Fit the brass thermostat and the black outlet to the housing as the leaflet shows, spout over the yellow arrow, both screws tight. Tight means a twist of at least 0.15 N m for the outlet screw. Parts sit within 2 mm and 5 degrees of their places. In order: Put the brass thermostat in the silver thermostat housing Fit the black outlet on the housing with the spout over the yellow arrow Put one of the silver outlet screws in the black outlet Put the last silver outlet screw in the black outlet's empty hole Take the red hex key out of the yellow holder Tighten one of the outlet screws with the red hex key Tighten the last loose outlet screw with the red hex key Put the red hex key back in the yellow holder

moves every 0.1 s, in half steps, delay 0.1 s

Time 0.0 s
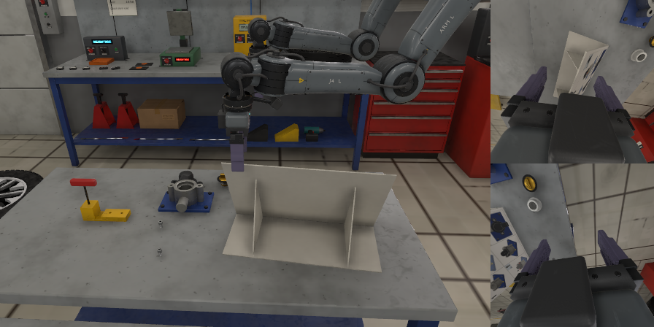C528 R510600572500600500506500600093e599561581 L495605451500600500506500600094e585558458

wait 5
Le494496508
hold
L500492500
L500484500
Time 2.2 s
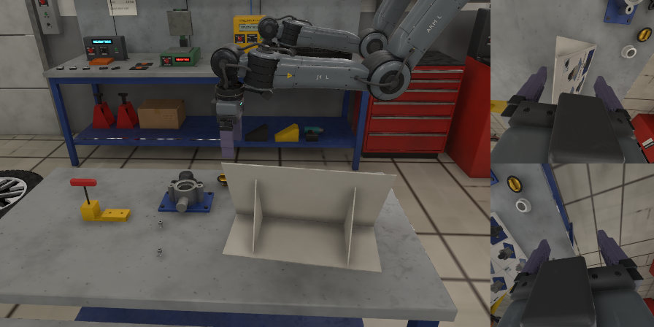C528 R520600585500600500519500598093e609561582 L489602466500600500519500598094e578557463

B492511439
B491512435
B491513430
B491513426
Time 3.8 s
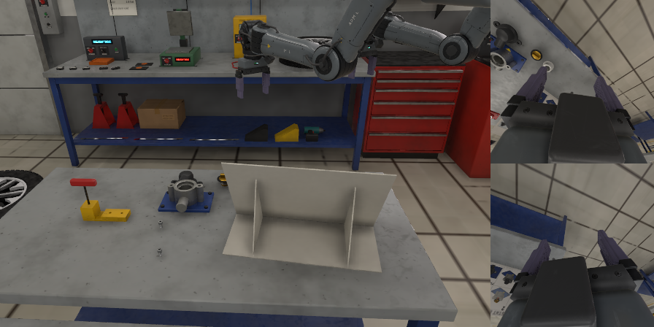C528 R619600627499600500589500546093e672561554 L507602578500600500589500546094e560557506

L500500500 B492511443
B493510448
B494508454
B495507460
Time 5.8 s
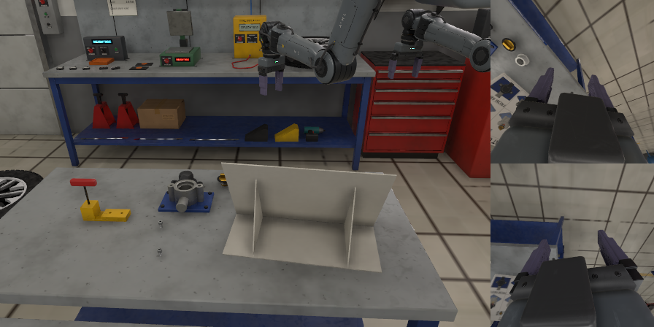C528 R656600619499600503599501517093e685561533 L521606591500600500571499571061e562561511

R500500500503500499500 L458512450499426502500
R500500500503500499500 L455512448497426501500
R500502500502500501500 L453512442500426500500
R499500502502500501500 L447512437500430500500
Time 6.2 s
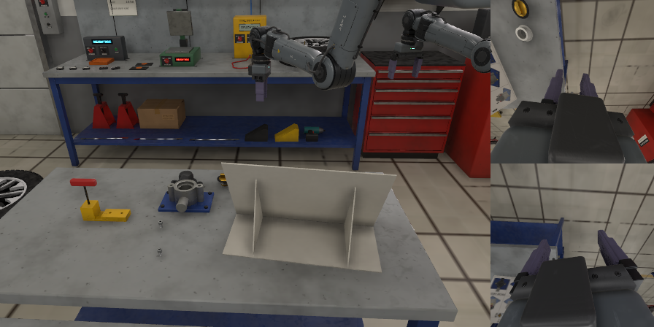C528 R656600619499600504599501517093e685562533 L512608579500600500520500598035e559563504

R500500500502500501500 L442516428500440500500
R499500502504500502500 L437516425500464500500
L435518420
R500500500502500501500 L435518420
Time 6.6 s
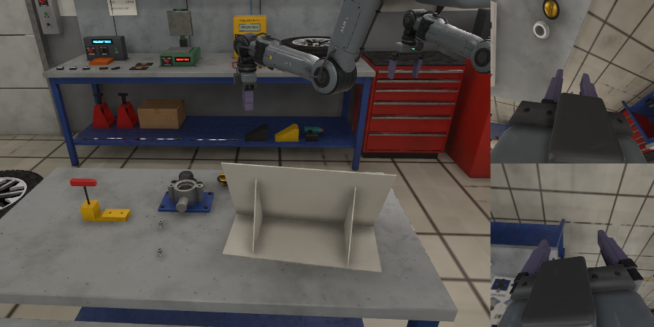C528 R656600620497600506599501517093e685562532 L499612563501600500483500599035e558565497

L434516422499500502500
R500500500502500501500 L436516423
L440516429
R499500502503500499500 L452512444
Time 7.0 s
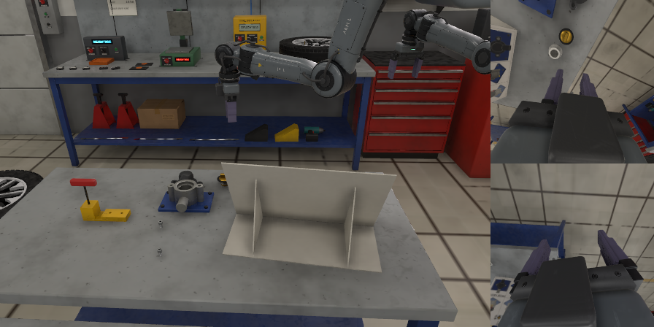C528 R656600620497600507599502517093e685562531 L484615546500600500483500599035e557565493

R499500502504500500500 L468508461
L483504480
hold
L500500500
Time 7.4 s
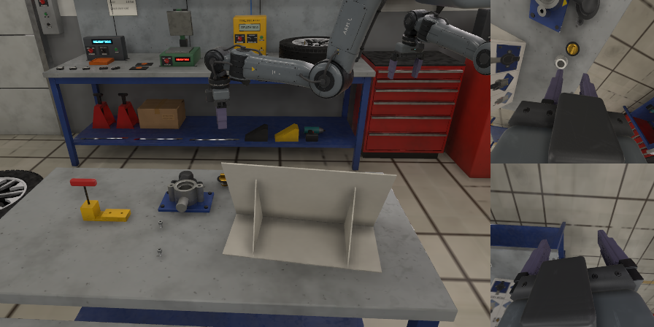C528 R656600620497600509599502517093e686563530 L478617538500600500483500599035e556565492

hold
hold
R500506500e497506501 L500508500e502508501
R500518500e497518501 L500520500e502520501
R500532500e500532500 L502532501e502532501
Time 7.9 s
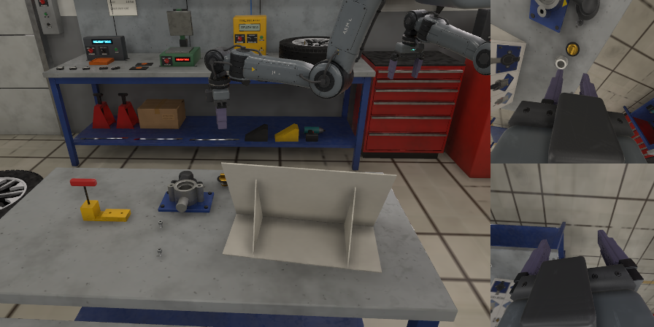C528 R656601620497600509599502517093e686563530 L478618538500600500484500599035e556566492

R500542500e502540501 L502542501e502540501
R500550500e501542498 L500550500e502542501
R500550500e501542498 L500548500e499540502
R500544500e500540500 L500542500e500540500
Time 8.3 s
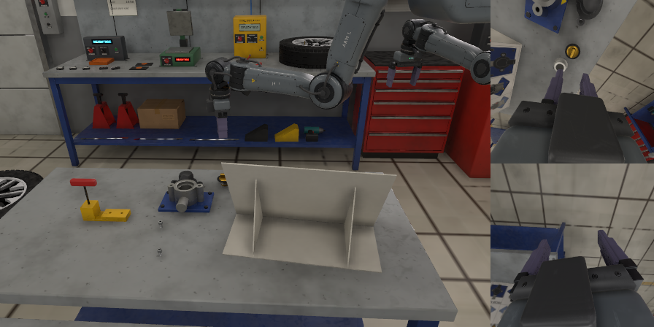C528 R656608620497600509599502517093e686571530 L478625538500600500484500599035e556574492

R500538500e500540500 L500540500e500540500
R500538500e500540500 L500540500e500540500
R500540500e500540500 L500540500e500540500
R500540500e500540500 L498538499e500540500
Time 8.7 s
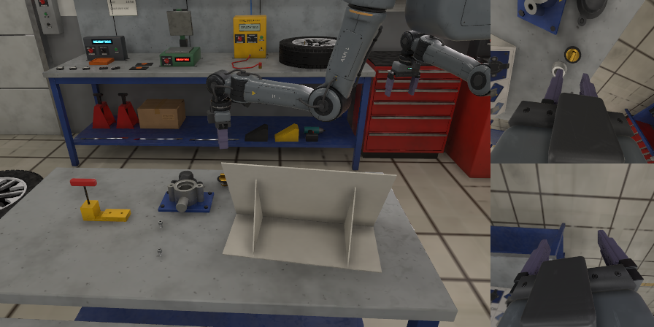C528 R656619620497600509599502517093e686580530 L478636538500600500484500599035e556582492

R500538500e500540500 L500538500e500540500
R500540500e500540500 L500540500e500540500
R500540500e500540500 L500540500e500540500
R500538500e500540500 L500538500e500540500
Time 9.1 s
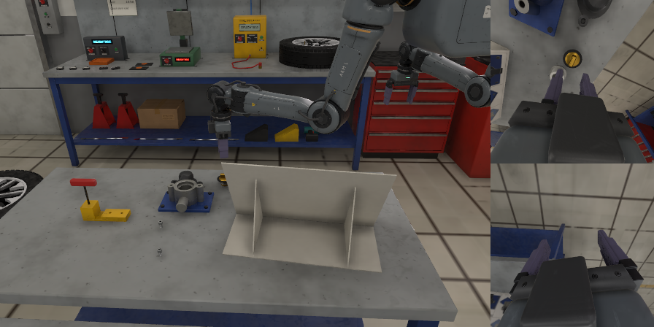C528 R656627620497600509599502517093e686589530 L478644538500600500484500599035e556591492

R500536500e499540502 L500536500e500540500
R500530500e499540502 L500532500e500540500
R500520500e499532502 L500520500e498532499
L500508500
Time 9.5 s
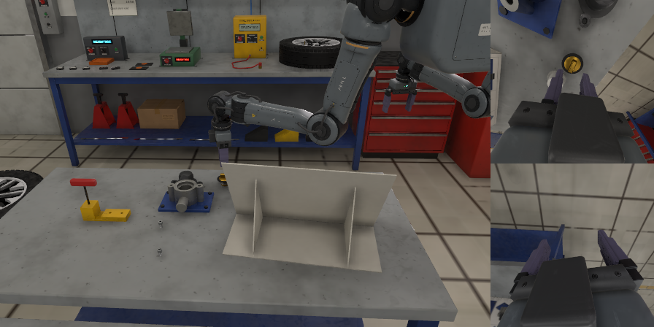C528 R656636620497600509599502517093e686598530 L478653538500600500484500599035e556600492

hold
hold
hold
hold
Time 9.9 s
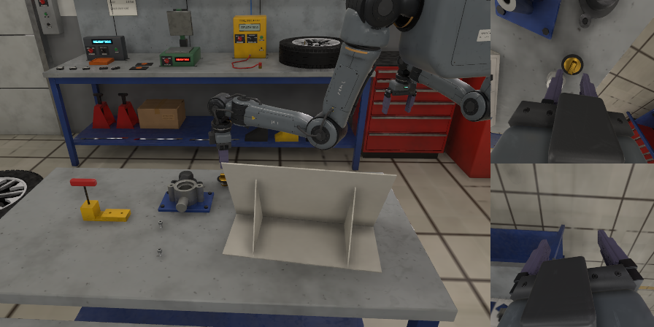C528 R656637620497600509599502517093e686600530 L478654538500600500484500599035e556602492

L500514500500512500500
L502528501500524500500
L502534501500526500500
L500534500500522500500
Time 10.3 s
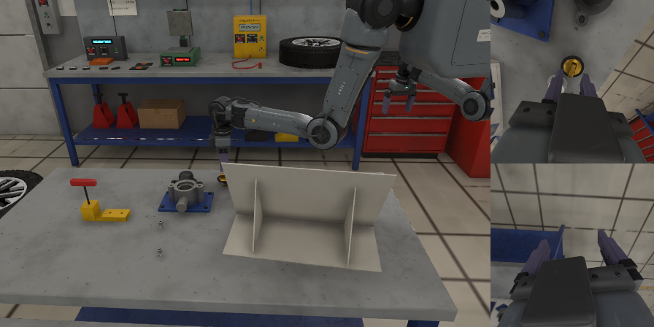C528 R656637620497600509599502517093e686600530 L478658539500600500495500600035e556602492

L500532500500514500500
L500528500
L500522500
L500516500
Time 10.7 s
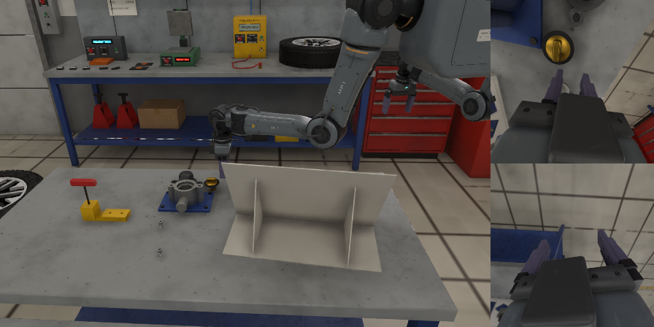C528 R656637620497600509599502517093e686600530 L478665539500600500504500600035e556602493

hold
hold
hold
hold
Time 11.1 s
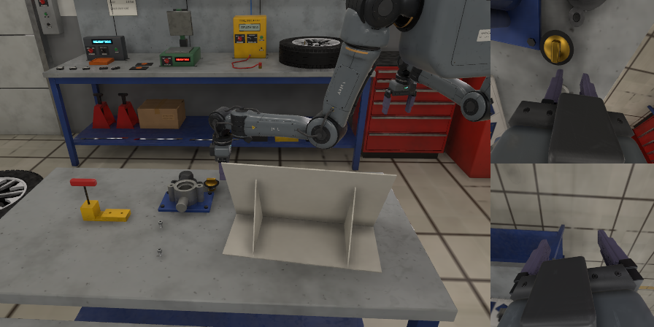C528 R656637620497600509599502517093e686600530 L478666539500600500503500600035e556602493

L500486500
L500470500
L500462500
L501462498
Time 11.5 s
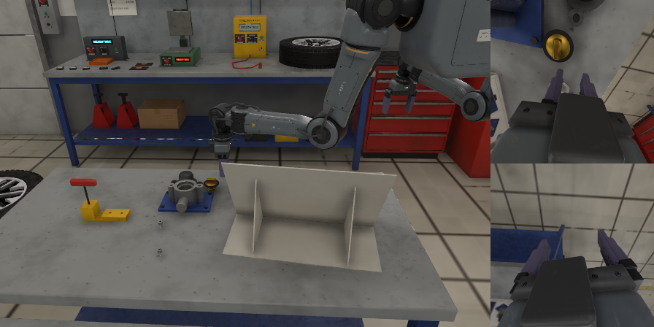C528 R656637620497600509599502517093e686600530 L478662539500600500503500600035e556602493

L500466500
L500472500
L500484500
hold
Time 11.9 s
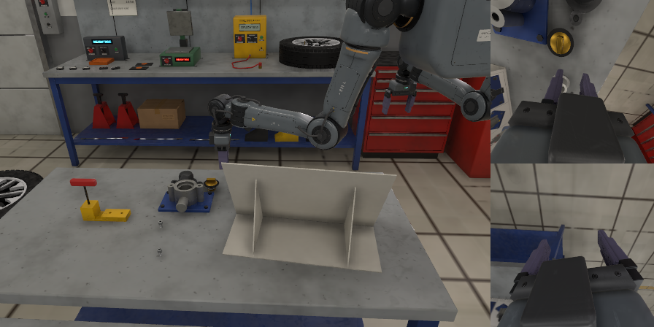C528 R656637620497600509599502517093e686600530 L478655539500600500503500600035e556602492

L500500500
hold
L498502499
L490508493
L479516485
L470518480
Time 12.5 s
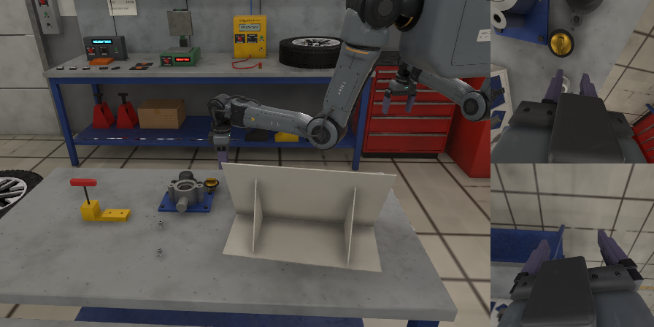C528 R656637620497600509599502517093e686600530 L477655538500600500503500600035e556602492

L466518478500502500500
L464518477
L466520478
L477524484
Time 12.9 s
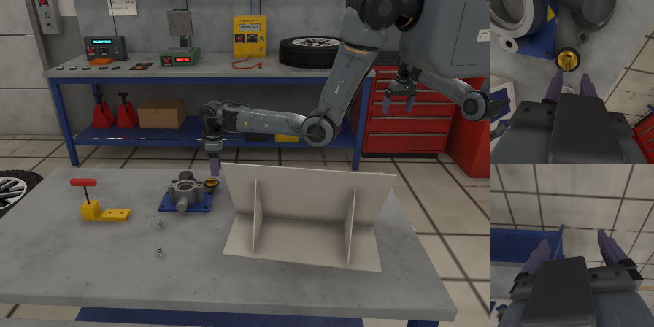C528 R656637620497600509599502517093e686600530 L471659534500600500504500600035e551601493

L487526491
L496522495
L498516499500500500500
L500510500
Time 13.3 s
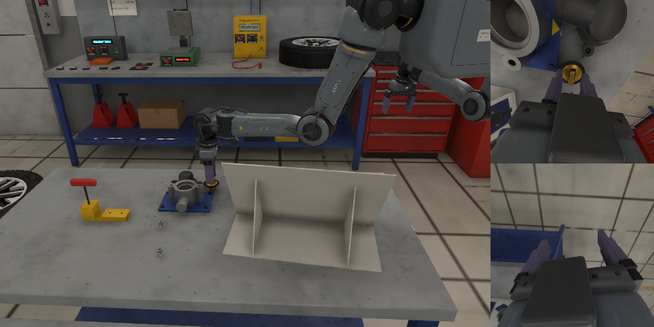C528 R656637620497600509599502517093e686600530 L467665531500600500504500600035e549600494

hold
hold
L500500500500500500464
hold
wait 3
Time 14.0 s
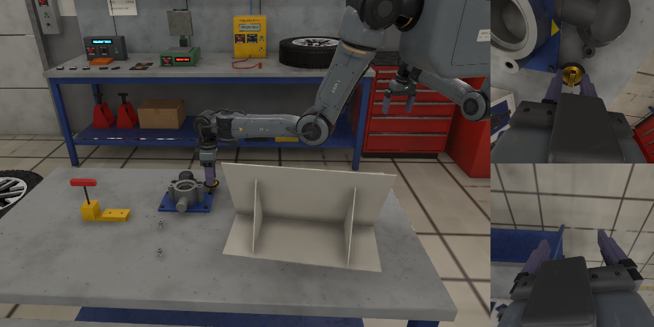C528 R656637620497600509599502517093e686600530 L467666531500600500504500600035e548600494

hold
hold
hold
L500496500
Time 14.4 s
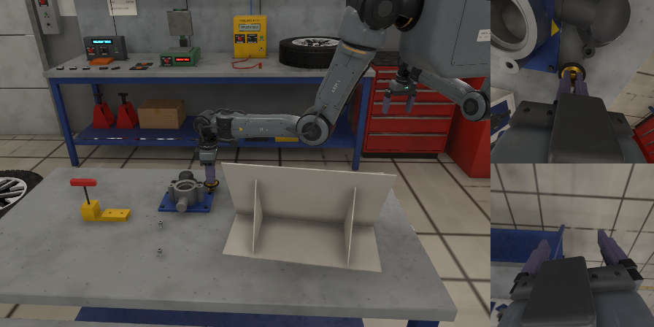C528 R656637620497600509599502517093e686600530 L467666531500600500504500600011e548600494

L499478497
L495456493
L482440482
L469434468500502500500
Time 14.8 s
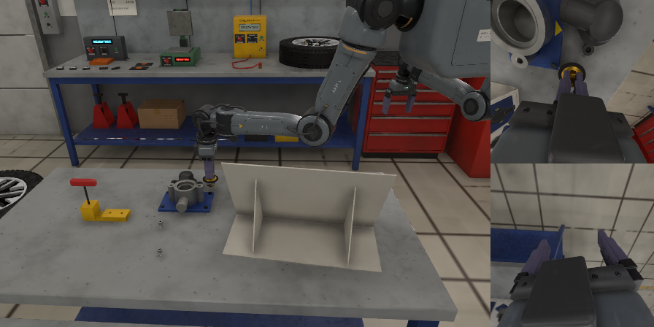C528 R656637620497600509599502517093e686600530 L466659530500600500504500600011e549600493

L457436456
L452442449500502500500
L449452445
L449462445500502500500
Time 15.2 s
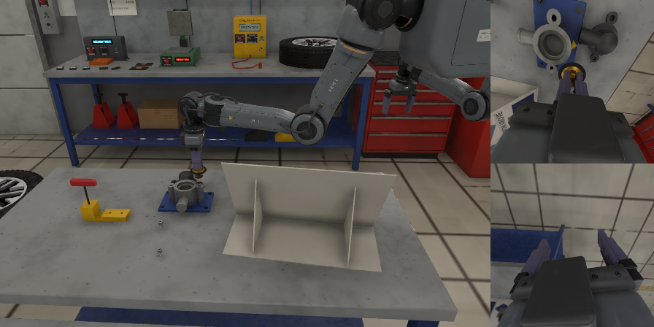C528 R656637620497600509599502517093e686600530 L456646519500600500506500600011e544598492

L458480454
L468496466
L483514480
L493524492
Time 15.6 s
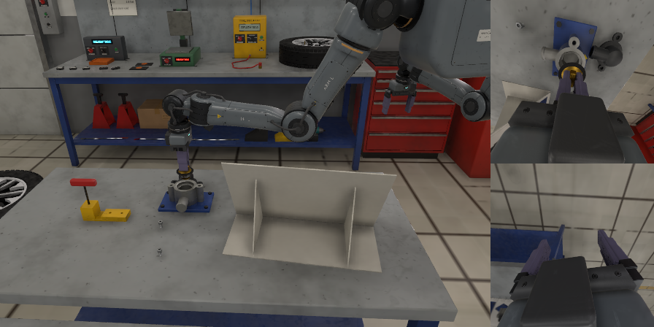C528 R656637620497600509599502517093e686600530 L448643510500600501507499600011e536595491

L499518497
L500506500499500502500
hold
hold
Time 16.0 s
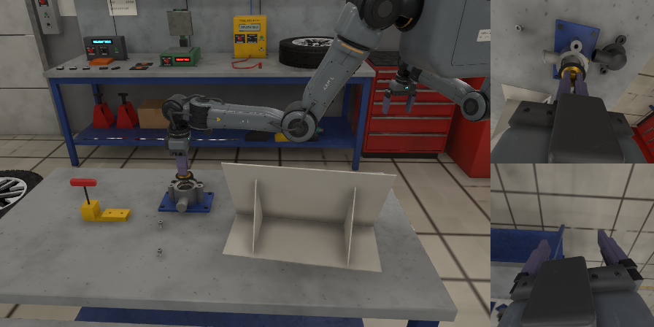C528 R656637620497600509599502517093e686600530 L448646510500600500507500600011e536595490

L500512500
L500526500
L502530501
L502530501
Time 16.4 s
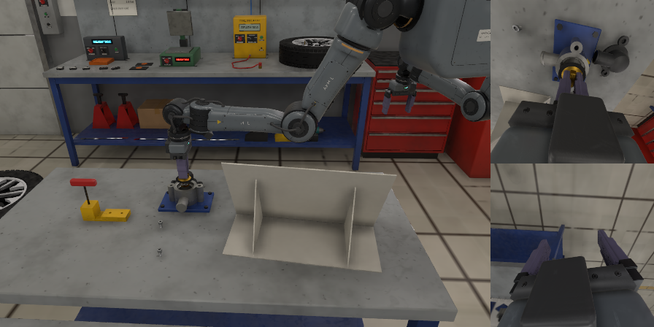C528 R656637620497600509599502517093e686600530 L448649510500600500507500600011e536595490

L500530500
L500526500
L500520500
L500516500
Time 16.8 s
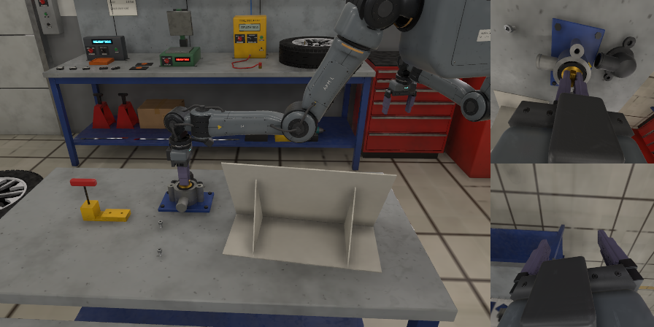C528 R656637620497600509599502517093e686600530 L448656510500600500507500600011e536595490

L500508500
hold
L500502500500500500500
hold
L500502500500500500540
L500502500500500500540
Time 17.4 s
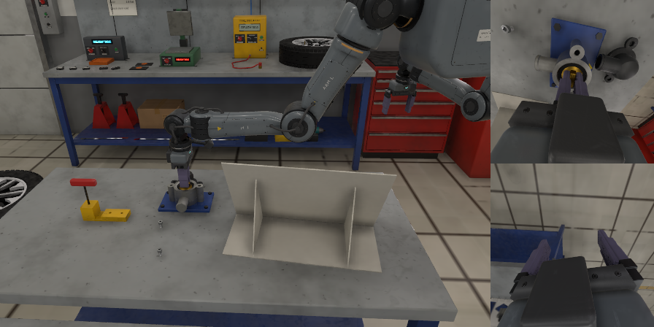C528 R656637620497600509599502517093e686600530 L448657510500600500507500600011e536595490

L500502500500500500540
L500502500500500500540
L500502500500500500540
L500500500500500500540
L500500500500500500540
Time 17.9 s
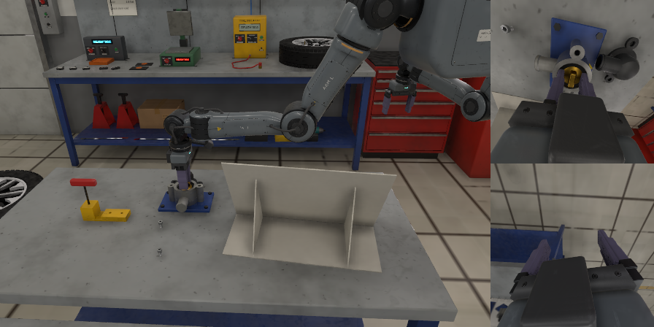C528 R656637620497600509599502517093e686600530 L448657510500600500507500600032e536595490

L500502500500500500537
hold
hold
hold
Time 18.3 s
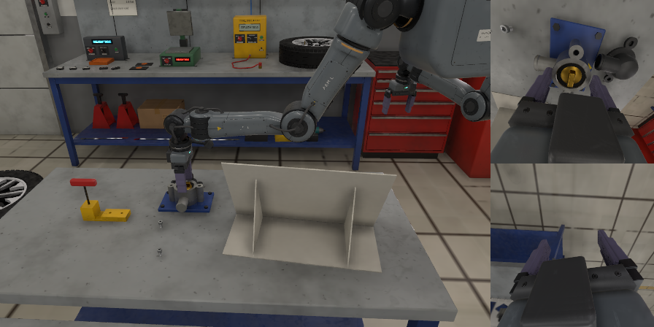C528 R656637620497600509599502517093e686600530 L448657510500600500507500600075e536595490

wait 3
L501498498
L500482500
L498464504500506500500
L496466521500528500500
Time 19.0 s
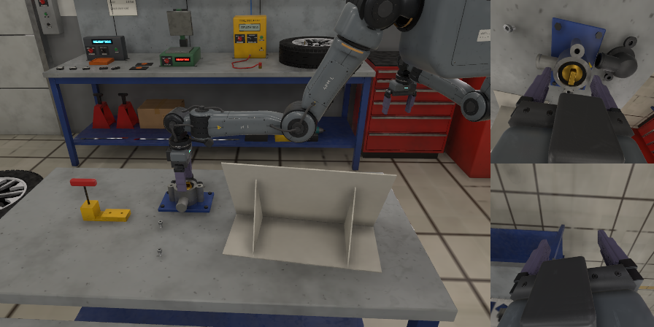C528 R656637620497600509599502517093e686600530 L448655510500600500507500600078e536595490

L494478538500548500500
L493488544500560500500
L493494541500568500500
L494496538500570500500
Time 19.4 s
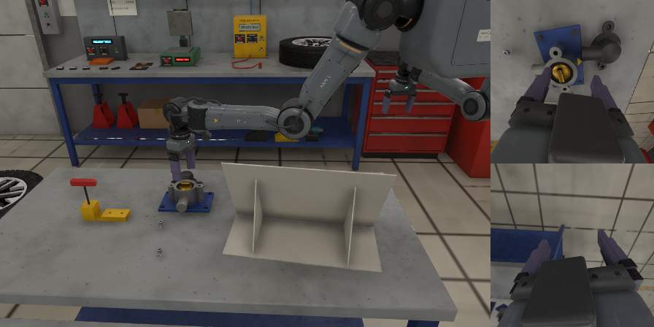C528 R656637620497600509599502517093e686600530 L447650518500600500544500590078e534594492

L495498536500570500500
L494500538500570500500
L494500538500570500500
L494500538500568500500
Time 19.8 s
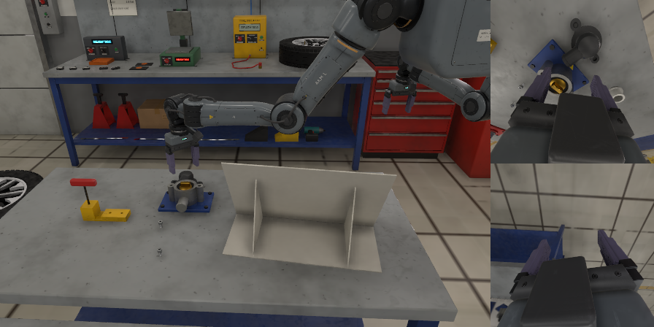C528 R656637620497600509599502517093e686600530 L445650526500600499584501554078e530591495

L493502539501568498500
L493506544501568498500
L494510542502562501500
L496518529502544501500
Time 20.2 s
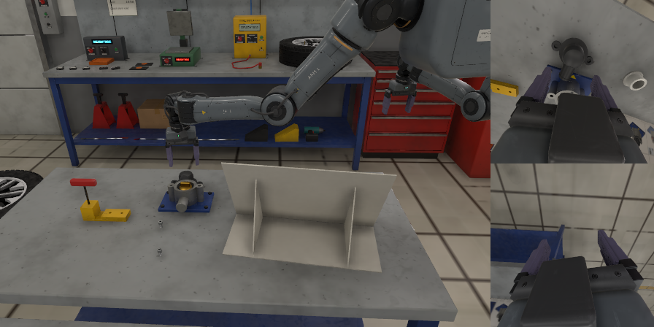C528 R656637620497600509599502517093e686600530 L444651535500600499600500504078e523586497

L497524514500524500500
L499516506
hold
hold
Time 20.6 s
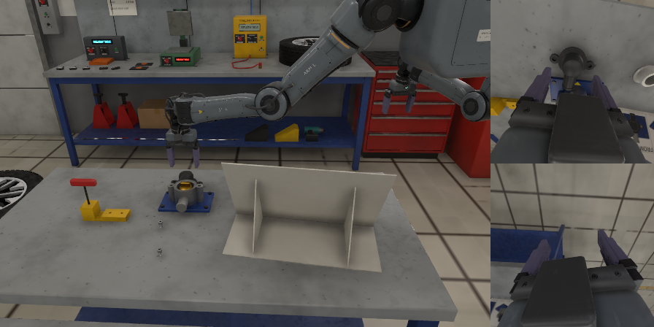C528 R656637620497600509599502517093e686600530 L444655538500600499599500488078e519583498

L500500500500500500500
L500504500
L500516500
L500532500500502500500
L500542500
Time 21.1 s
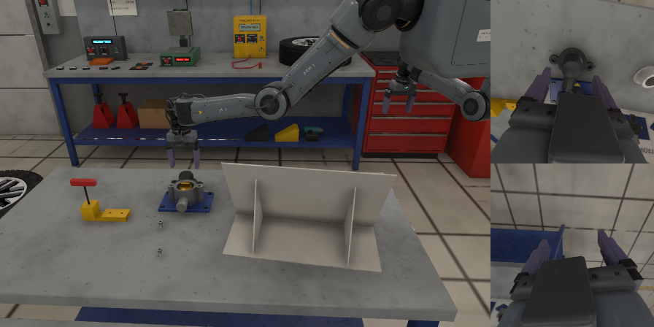C528 R656637620497600509599502517093e686600530 L444656538500600499599500488078e519582498

L499542502503502499500
L499540502
L498538499
L500530500
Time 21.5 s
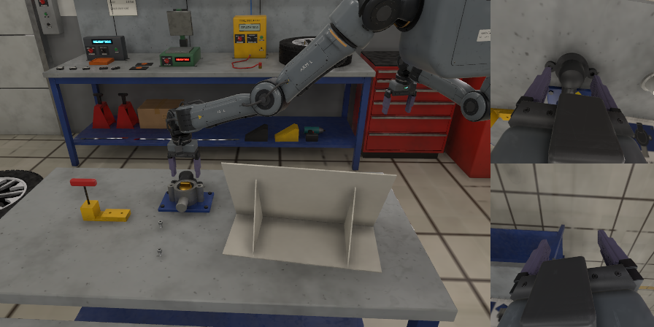C528 R656637620497600509599502517093e686600530 L444665539501600500599499486078e516579499

L500520500
hold
hold
L500500500
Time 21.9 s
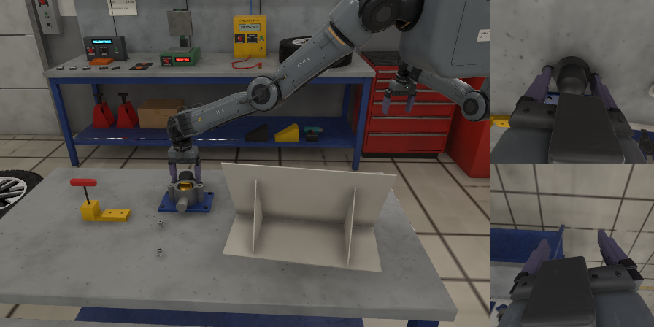C528 R656637620497600509599502517093e686600530 L444670538500600500599500486078e514577500

hold
L500500500500500500460
L500500500500500500460
L500500500500500500460
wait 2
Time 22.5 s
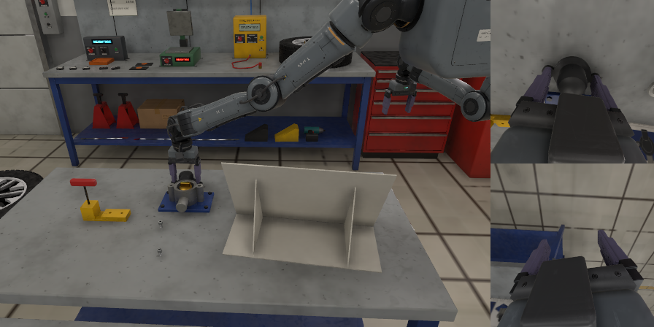C528 R656637620497600509599502517093e686600530 L444670538500600500599500486075e514577500

L500500500500500500460
L500500500500500500460
L500500500500500500490
L500496500500496500490
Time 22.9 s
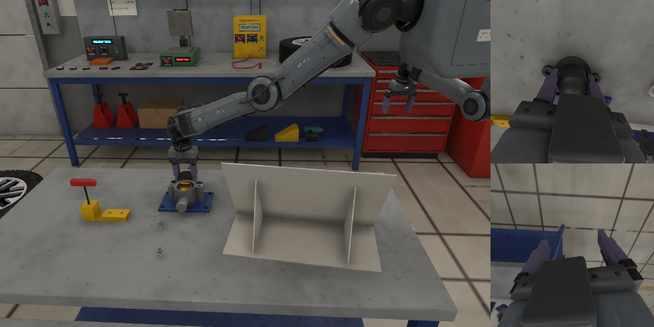C528 R656637620497600509599502517093e686600530 L444670538500600500599500486052e514577500

L502476501500482500490
L500456500500464500500
L500450496498444499500
L499452493498430499500
